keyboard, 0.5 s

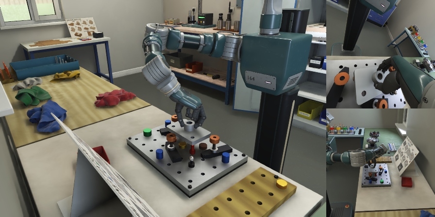R 76 402 757, -1 100 -1, 100 1 -6, 30, tips 15 23 124, 24 68 126, 6 68 125, -10 42 56, -22 42 51. Base. Camera 484, -2 41 91, 100 4 0

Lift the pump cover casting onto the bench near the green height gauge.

> a33 r55 w36 x15
